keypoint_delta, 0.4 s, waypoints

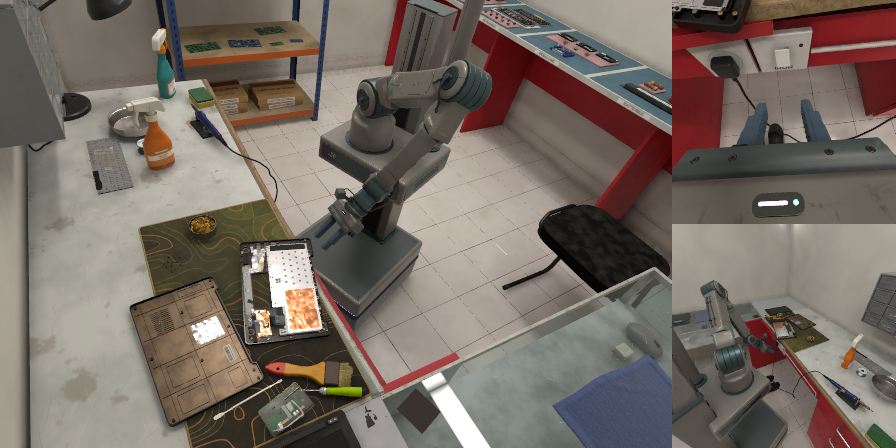R 69 908 836, -63 71 -33, -45 1 89, 40. Base. Camera 1615, 8 71 70, 99 -12 0

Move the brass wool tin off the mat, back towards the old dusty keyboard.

R498493500502502497498502505 B500500500
